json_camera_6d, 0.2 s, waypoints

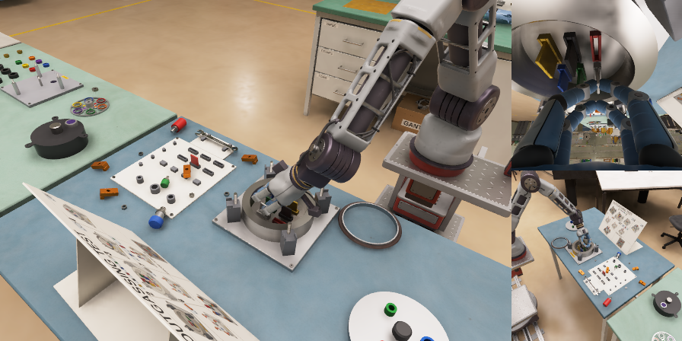R 20 72 848, -49 38 78, -61 49 -62, 0, tips 18 -5 147, 18 10 147, -18 4 146, -18 -7 146. Base. Camera 665, 2 -77 -64
{"arm": {"position": [0.020, 0.072, 0.848], "rotation": [0.617, 0.787, 0.007, -0.614, 0.488, -0.620], "gripper": 0.000, "thumb": [0.018, -0.005, 0.147], "index": [0.018, 0.010, 0.147], "middle": [-0.018, 0.004, 0.146], "ring": [-0.018, -0.007, 0.146]}, "base": [0.000, 0.000, 0.000]}

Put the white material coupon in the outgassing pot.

{"arm": {"position": [0.017, 0.072, 0.851], "rotation": [0.655, 0.753, -0.055, -0.615, 0.489, -0.619], "gripper": 0.000, "thumb": [0.018, 0.005, 0.142], "index": [0.018, -0.006, 0.140], "middle": [-0.018, -0.009, 0.139], "ring": [-0.018, 0.005, 0.140]}, "base": [0.000, 0.000, 0.000]}
